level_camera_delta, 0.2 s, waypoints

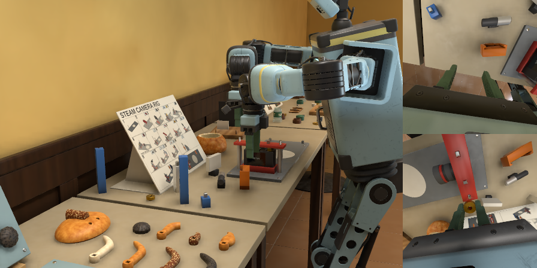R 134 340 1667, -1 100 0, -40 -1 -92, 25. L 155 378 1402, 1 100 0, 38 0 92, 59. Base. Camera 1376, 0 22 97, 100 2 0

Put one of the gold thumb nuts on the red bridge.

R500525500500500500475 L500500500500500501500 B500500500
